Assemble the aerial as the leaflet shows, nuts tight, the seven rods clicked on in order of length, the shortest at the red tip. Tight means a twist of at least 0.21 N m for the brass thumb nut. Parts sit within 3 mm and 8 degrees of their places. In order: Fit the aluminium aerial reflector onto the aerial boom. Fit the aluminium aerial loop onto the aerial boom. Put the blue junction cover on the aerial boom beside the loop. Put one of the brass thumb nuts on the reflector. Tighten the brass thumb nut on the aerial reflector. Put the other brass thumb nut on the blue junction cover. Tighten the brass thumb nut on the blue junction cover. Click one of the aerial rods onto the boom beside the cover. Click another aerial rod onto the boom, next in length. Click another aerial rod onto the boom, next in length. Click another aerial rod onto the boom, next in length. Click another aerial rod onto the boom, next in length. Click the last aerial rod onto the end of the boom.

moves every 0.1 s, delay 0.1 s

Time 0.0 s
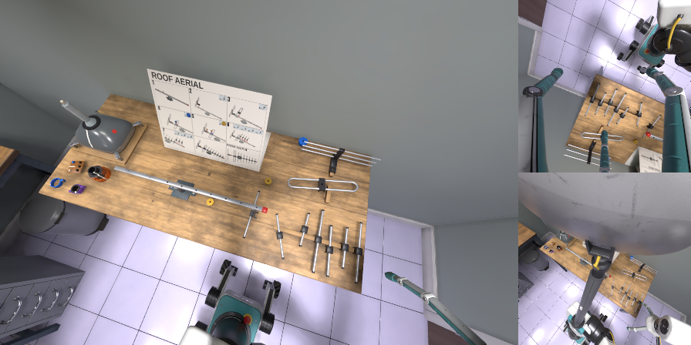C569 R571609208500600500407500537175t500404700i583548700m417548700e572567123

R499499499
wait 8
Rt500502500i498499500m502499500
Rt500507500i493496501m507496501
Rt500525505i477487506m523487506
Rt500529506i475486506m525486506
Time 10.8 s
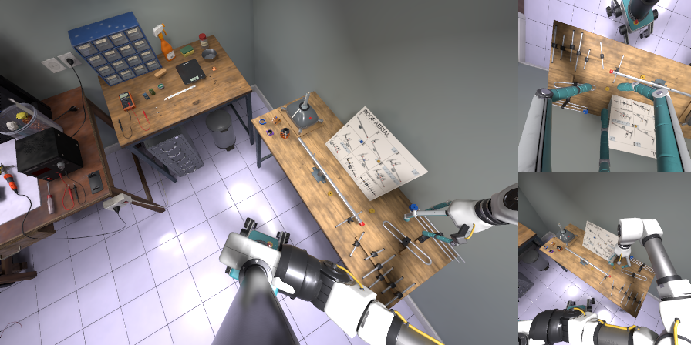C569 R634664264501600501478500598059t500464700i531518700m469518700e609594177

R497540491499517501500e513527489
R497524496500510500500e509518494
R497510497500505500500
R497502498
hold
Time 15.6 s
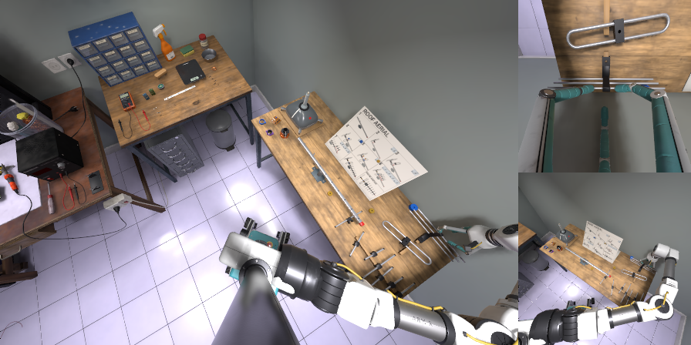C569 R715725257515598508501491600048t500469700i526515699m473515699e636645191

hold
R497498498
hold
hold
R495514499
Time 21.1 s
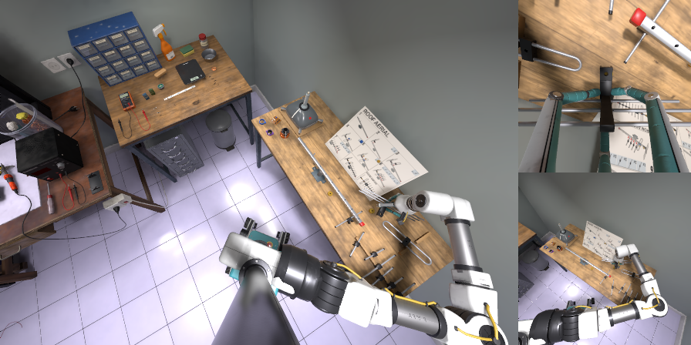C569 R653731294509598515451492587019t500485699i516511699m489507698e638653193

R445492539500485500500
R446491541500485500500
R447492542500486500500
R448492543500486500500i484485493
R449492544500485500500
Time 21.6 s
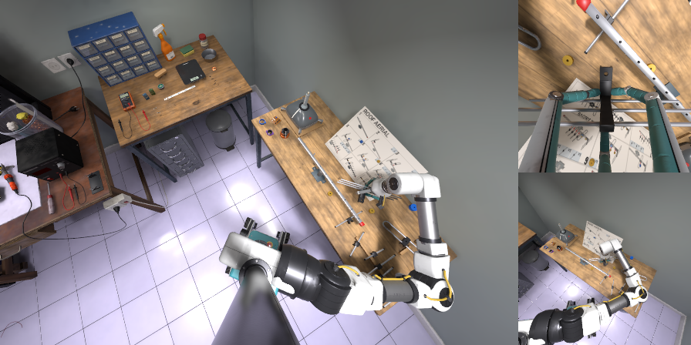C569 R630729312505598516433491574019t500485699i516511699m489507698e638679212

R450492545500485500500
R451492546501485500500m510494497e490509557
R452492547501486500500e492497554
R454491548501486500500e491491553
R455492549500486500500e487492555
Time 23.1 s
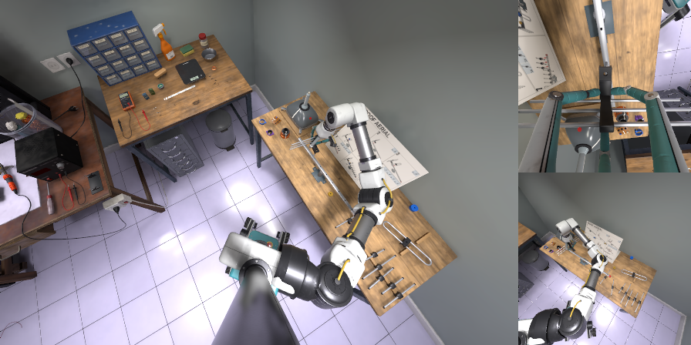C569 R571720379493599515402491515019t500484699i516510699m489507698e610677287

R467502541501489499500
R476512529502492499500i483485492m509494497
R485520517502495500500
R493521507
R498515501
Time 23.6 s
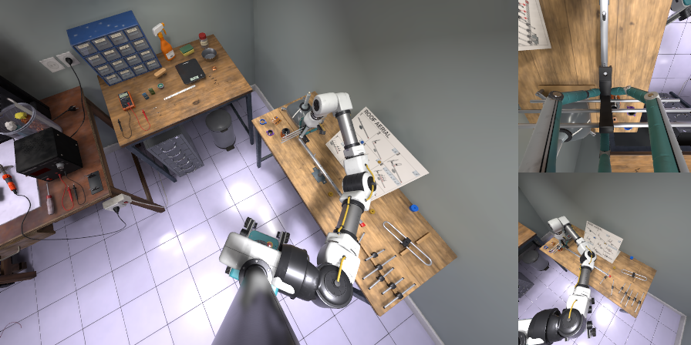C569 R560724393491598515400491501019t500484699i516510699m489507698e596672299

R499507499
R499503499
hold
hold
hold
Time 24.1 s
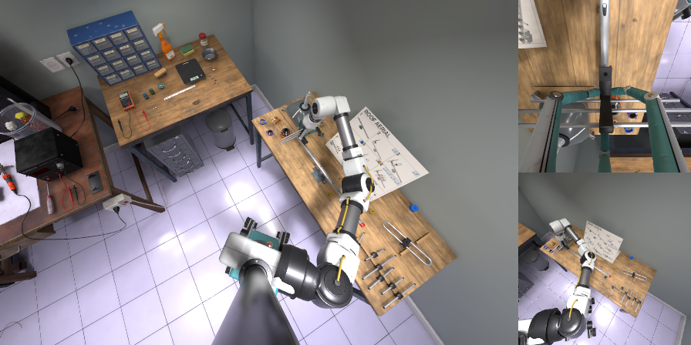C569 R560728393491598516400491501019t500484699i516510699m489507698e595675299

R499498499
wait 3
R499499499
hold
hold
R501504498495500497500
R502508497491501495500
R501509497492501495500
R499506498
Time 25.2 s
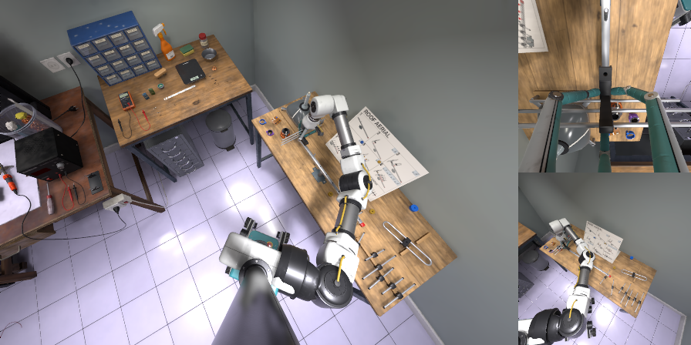C569 R561730393494599509400494502019t500484699i516510699m489507698e592673301

R499504498
R499503498
R499503499
R499504499
R499504499
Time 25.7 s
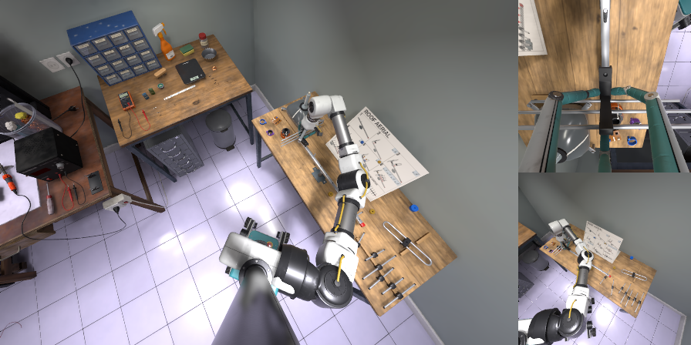C569 R561733392496600508400496502019t500484699i516510699m488507699e591673302

R499503499
R499502499
R499499499500500500500
hold
hold
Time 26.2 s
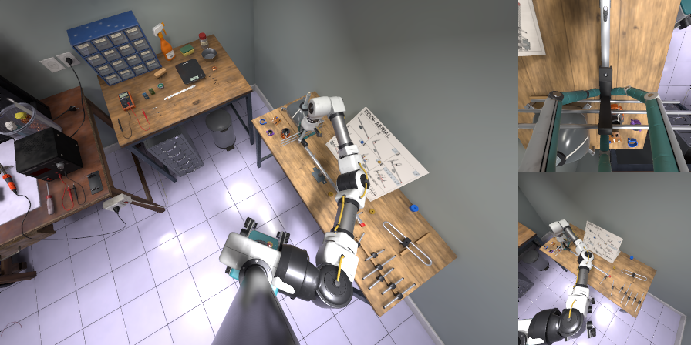C569 R561734392496600507400496502019t500484699i516510699m488507699e591674302

R499502499i484484492m509495496
R499506499
R499509499
R499509499
hold
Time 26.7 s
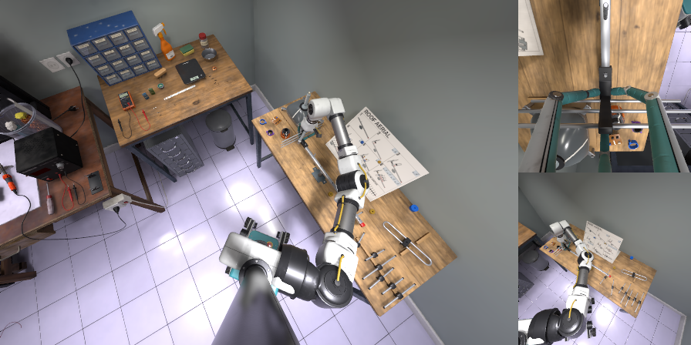C569 R561737392496600507400496502019t500484699i516510699m489507698e591675302

hold
Rt500514495i484484492m508495498
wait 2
R499500499
R498496499500499500500m507496499
R498496499500498500500
R497496498500496500500
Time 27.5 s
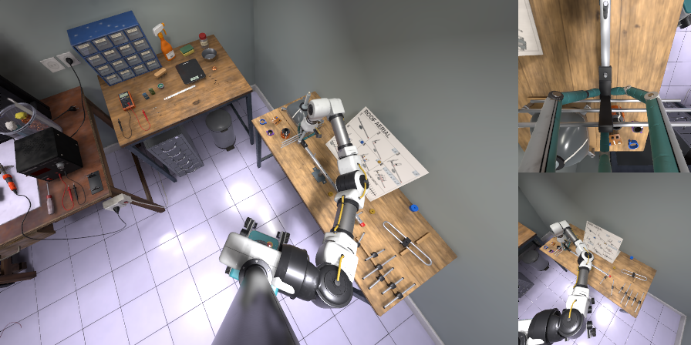C569 R561737393496600508400495502019t500484699i516510699m489507698e591675302

R496497498500495500500
R497497498500495500500
R497498499500498500500
R498498499500502500500
R499498500500505500500
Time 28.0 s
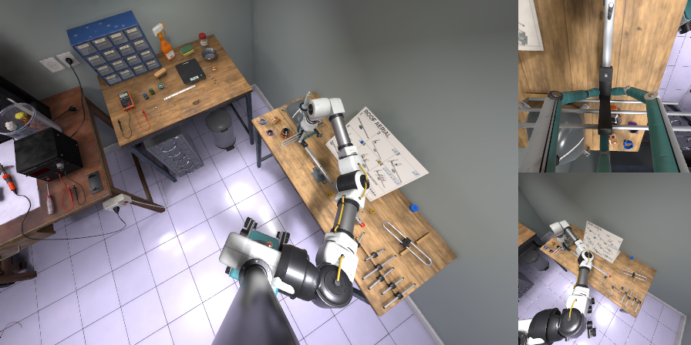C569 R561736392495600508400495496019t500484699i516510699m488506699e591675301

R500498500500505500500
R500498500500505500500
R501498500500505499500
R501498500500506499500
R501498500500505500500
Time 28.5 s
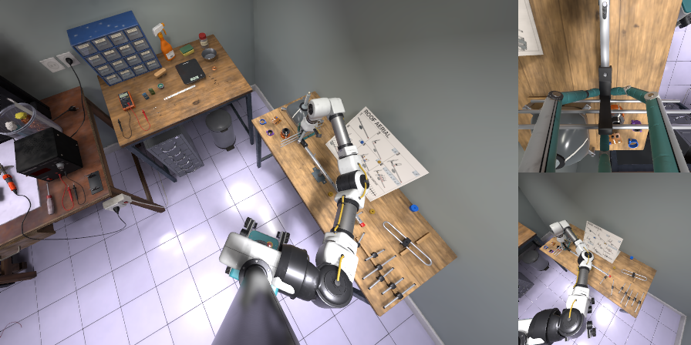C569 R561736392496600508400495504019t500484699i516510699m488507699e590675302

R500499500500502500500
R500499499501498500500m507494497
R498499498501496500500
R498499498500495500500
R498502499
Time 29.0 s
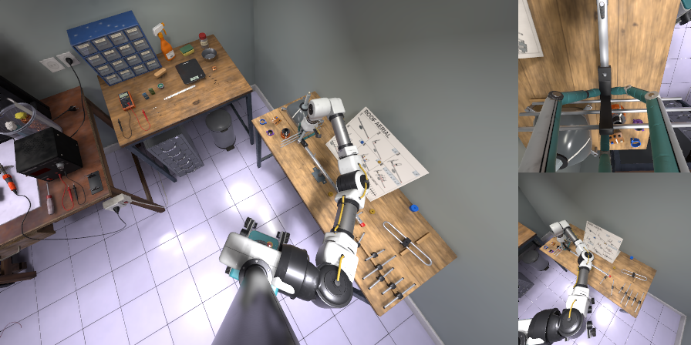C569 R561736392496600508400495505019t500484698i517510699m489507699e591675301

R498505499
R498505499
hold
hold
Rt500507498i491492496m503498499
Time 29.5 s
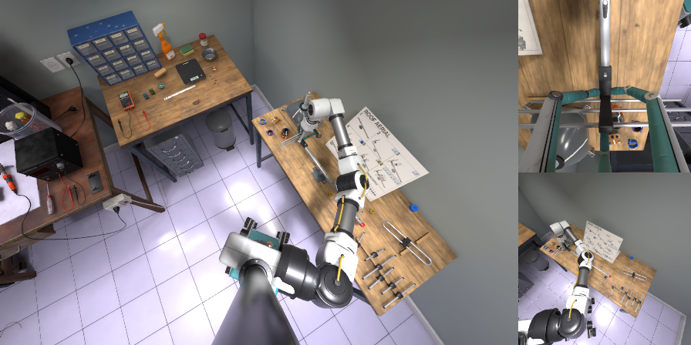C569 R561737393495600508400495502019t500484698i517509699m489506698e591675302

Rt500501500i499500500m500500501
Rt500499500i501500500m499501501
Rt500499500i501501500m498501501
Rt500498500i502501500m497501501
Rt500498500i502501500m496502501
Rt500491500i507504500m487507502
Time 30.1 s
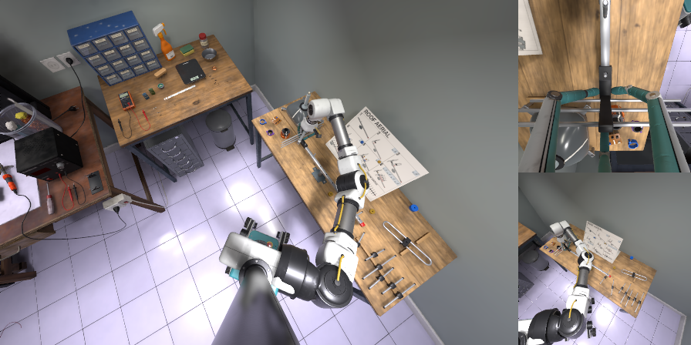C569 R561737393495600508400495502023t500481699i519511699m488506697e591675302

Ri506503500m484509502
Ri503501500m485509502
Rm497502501
R498489499t500499501
R499471499m503499500
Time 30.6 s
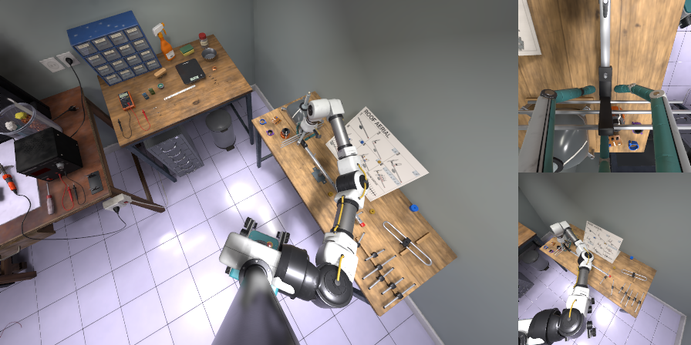C569 R561738392495600508400495502045t500473699i524514699m472516699e591676302

R500452498
R502440495
R508445487500502499500e511480498
R517458476500504499500
R529475463499506499500e538498476
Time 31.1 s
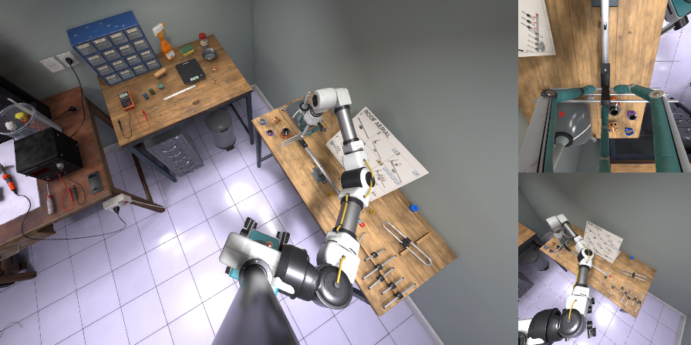C569 R562719391496600508400495503044t500472700i524514699m475515699e593667302

R540489452499507500500e552497464
R546499444498507500500e558497453
R549505440498506500500
R549508440498504500500
R548509441498504500500
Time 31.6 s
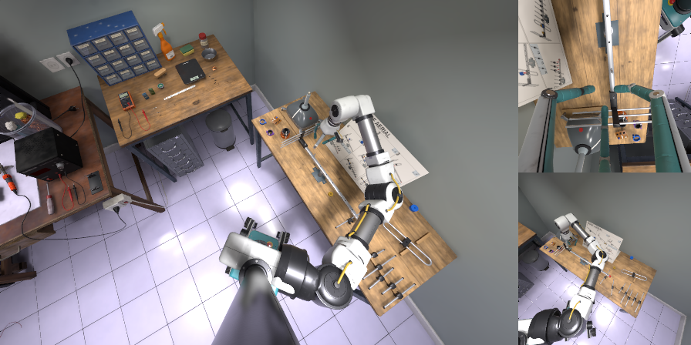C569 R580714371498600508401497513044t500472700i524514699m475515699e615667286

R548508442498504500500
R548508442498504500500
R549509442498503500500
R549509442498503500500
R548508442498504500500
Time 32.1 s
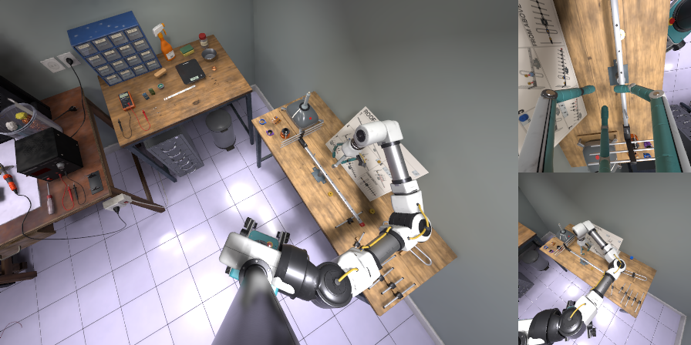C569 R601719345498600507402497519044t500472700i524514699m475515699e632670259

R548508441498504499500
R548508441498504499500
R549508441498503500500
R549509442498503500500
R549508442498504500500
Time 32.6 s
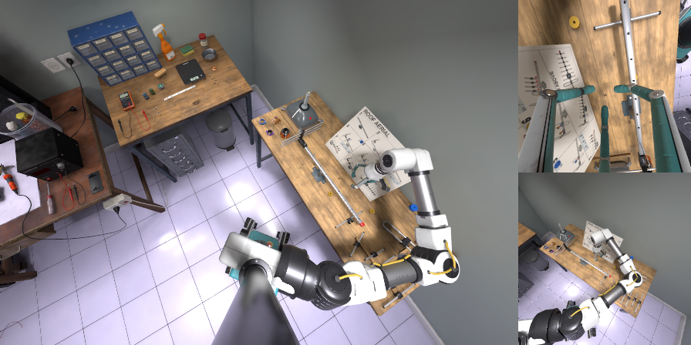C569 R624723319499600505403498524044t500472700i524514699m475515699e640667230

R548509442
R548508442499503499500
R548509442499503499500
R548508441499503499500
R548509441498502500500
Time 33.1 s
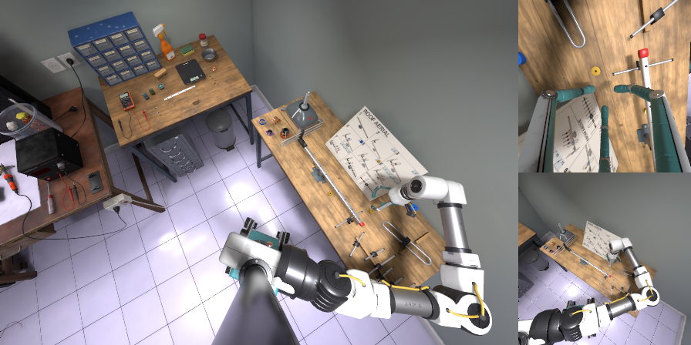C569 R646728293500600503404499529044t500472700i524514699m475515699e640658202

R548509441498502500500
R549510442
R549510442
R547509443499501499500
R544509445i500501500
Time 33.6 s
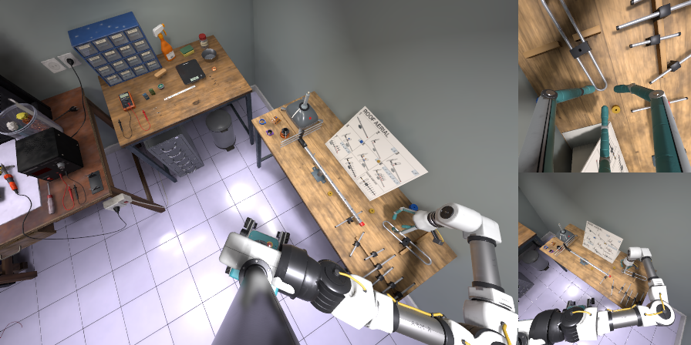C569 R668733268499600501405499531044t500472700i524514699m475515699e634645185

R536511455499501499500
R526516467
R514518481
R506516491
R501510497
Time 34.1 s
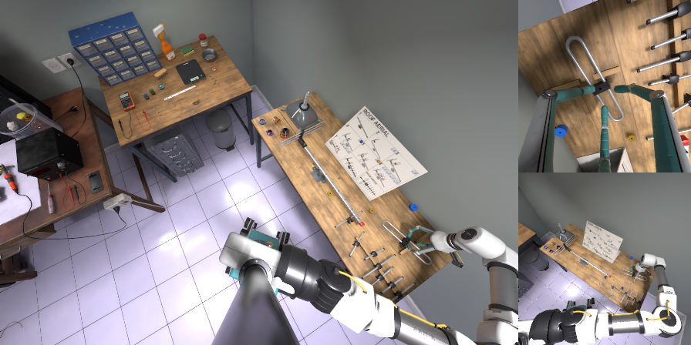C569 R683739249499600500405499532044t500472700i524514699m475515699e632640180

R498505499
hold
hold
hold
hold
hold
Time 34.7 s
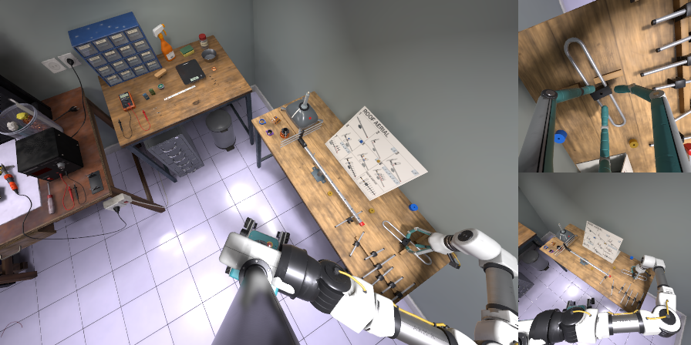C569 R683742249500600500405500533044t500472700i524514699m475515699e632641180

hold
R499498501
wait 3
R496508502496502496500
R495516505492504493500
R495522506492503494500
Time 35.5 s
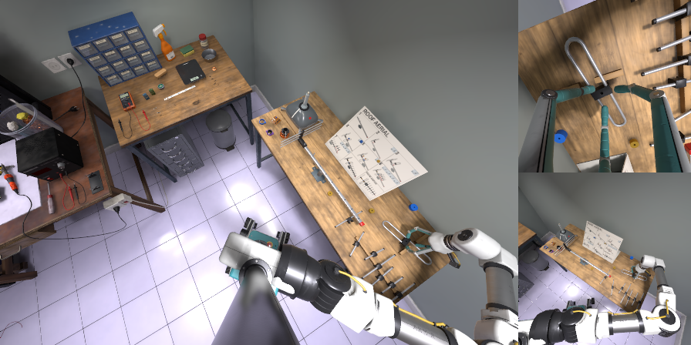C569 R684743249501600499406501533044t500472700i524514699m475515699e632641181

R497520503
R498514500
R498508499500500499500
R499504500
hold
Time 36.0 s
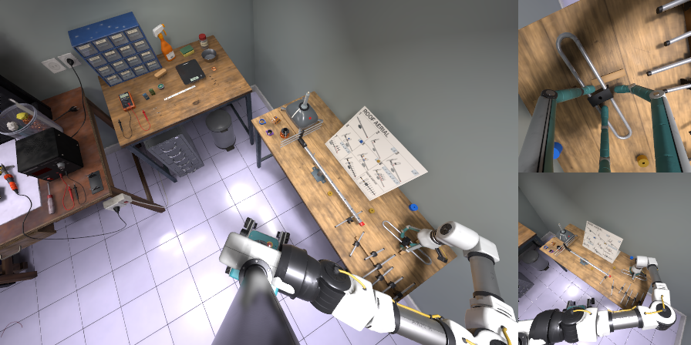C569 R683751250506599492407509535044t500472700i524514699m475515699e634645185

hold
R498499499
hold
Rt500500499
hold
Rt500503499i499499500m502499500
R498499498t500504500i497498500m504497500
Rt500499500
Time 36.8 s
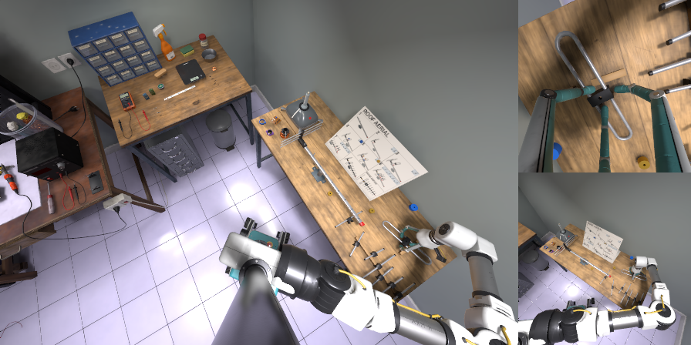C569 R683752250507599492407509535042t500473699i524514699m476514699e634645184

R497499498i497498500m504498500
Rt500498500i497498500m504498500
Ri497498500m504498500
Rt500499500i497498500m504498500
Ri497498500m504498500
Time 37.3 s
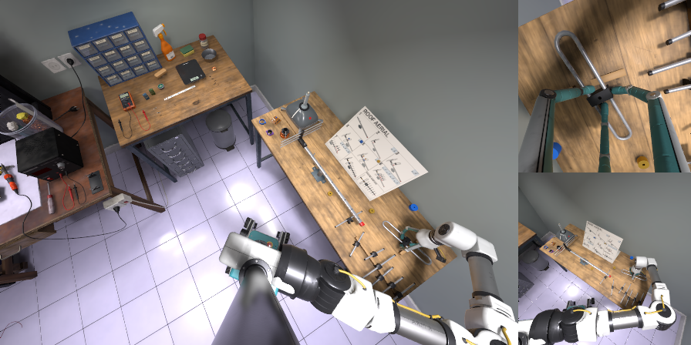C569 R683752250507599492407509535034t500471699i519511699m483510699e634645184

Ri497498500m504498500
Rt500499501i497498501m504498501
Ri497498501m504497501
Ri496498500m504497500
R499496498i495497499m506496499
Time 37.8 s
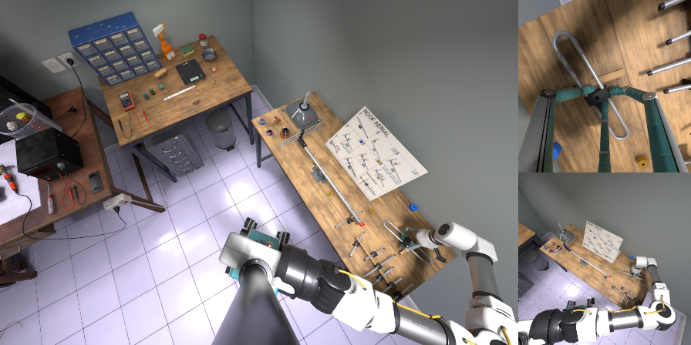C569 R683752250507599492407509535027t500471699i515508700m488507700e634645184

R498483498i495497499m506497499
R496468500500500500500t500501500i499499499m502500499e497498493
R489460509500497500500t500507498i492496497m508496496e498497496
R480465520500493500500t500512497i486493495m514493494e500501500
R468476533500489501500t500515496i482490493m518490492
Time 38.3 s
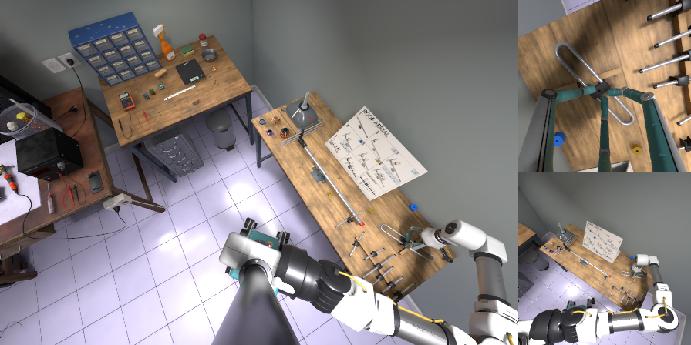C569 R681742252507599492406509533014t500475698i508504698m496502698e633643182

R459483543501485501500t500498502i503502503m497503503
R452487549501482501500t500498503i499502503m500503503
R449488552501481501500t500499503i498502502
R447488554501481502500i495498500
R447488554501481502500t500505500i495498499
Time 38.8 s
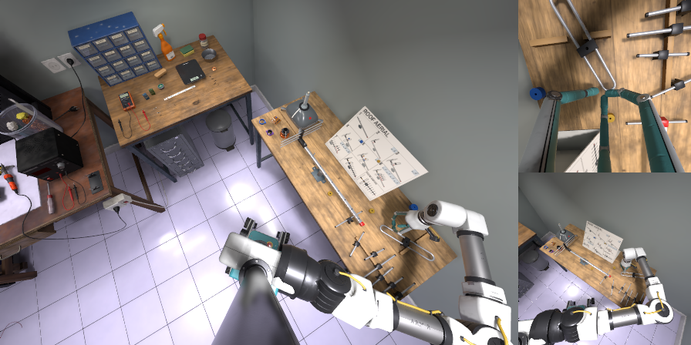C569 R662735271507600495401508509007t500481700i507503700m496501700e636648188

R448488554501481502500t500506500
R448488553501481501500t500506500
R448488553500481501500t500505500e507527550
R448488553500480501500t500506500
R447488554500480501500t500506500
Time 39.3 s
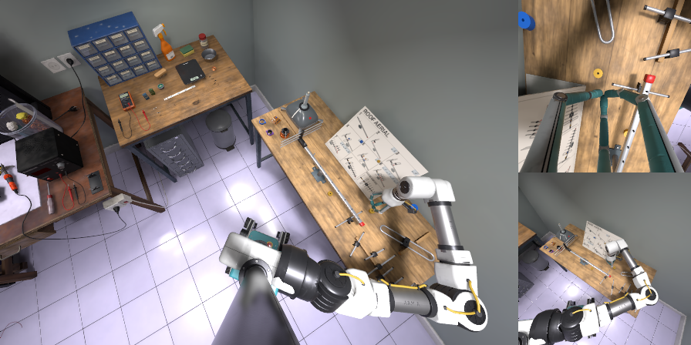C569 R639730296506600498402505480001t500490700i505503700m495501700e640661206

R448488554501481502500t500506499
R448488554501481502500t500503498i495497498m505498498
R448488553500481502500t500505498i492495497m508496497
R447488553500480501500
R447488553500481501500e485499563
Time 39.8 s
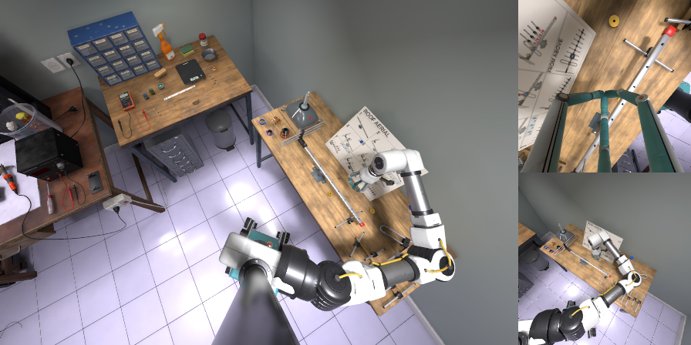C569 R617725320503600500413503452000t500493699i505503700m496502700e639671234

R448488553501481501500e483489561
R448487553501481501500e481482559
R448488553500480501500e476486559
R449488553500481502500i493496497
R451489550500482502500e469487554
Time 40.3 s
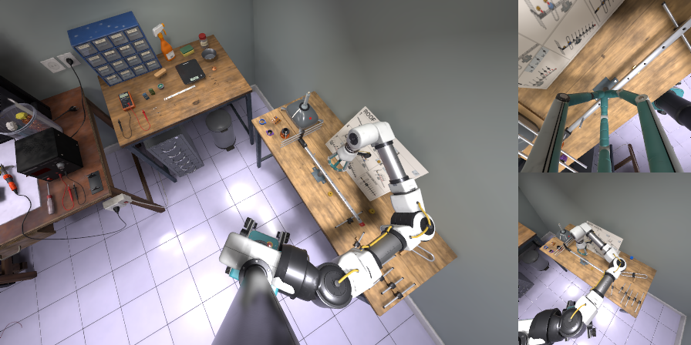C569 R594721344502600500431501427000t500493700i505503700m496502700e631667263

R455490546501484501500m507496497e470484546
R465497535501487500500e476488534
R476504524501491500500
R488510512i494496497
R495508504501498501500
